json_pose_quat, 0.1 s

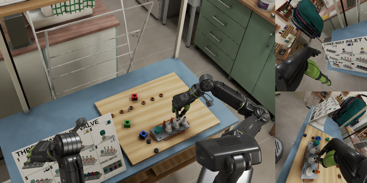R 284 -408 135, 3 4 -100, 79 61 5, 0, tips 15 33 125, 17 52 126, 7 45 64, -10 42 58, -22 42 52. L 566 163 371, 0 0 -100, -100 0 0, 96, tips 15 12 123, 21 -106 124, 4 -106 125, -13 -107 122, -28 -104 102. Base. Camera 113 527 1287, 26 -63 -73, -91 -42 3
{"right": {"position": [0.284, -0.408, 0.135], "rotation": [0.007, 0.442, 0.897, 0.023], "gripper": 0.000, "thumb": [0.015, 0.033, 0.125], "index": [0.017, 0.052, 0.126], "middle": [0.007, 0.045, 0.064], "ring": [-0.010, 0.042, 0.058], "little": [-0.022, 0.042, 0.052]}, "left": {"position": [0.566, 0.163, 0.371], "rotation": [0.001, 0.708, -0.707, -0.001], "gripper": 0.096, "thumb": [0.015, 0.012, 0.123], "index": [0.021, -0.106, 0.124], "middle": [0.004, -0.106, 0.125], "ring": [-0.013, -0.107, 0.122], "little": [-0.028, -0.104, 0.102]}, "base": [0.000, 0.000, 0.000]}

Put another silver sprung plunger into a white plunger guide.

{"right": {"position": [0.284, -0.408, 0.131], "rotation": [0.004, 0.441, 0.897, 0.022], "thumb": [0.017, 0.043, 0.122], "index": [0.017, 0.049, 0.124], "ring": [-0.010, 0.041, 0.058], "little": [-0.021, 0.042, 0.052]}}
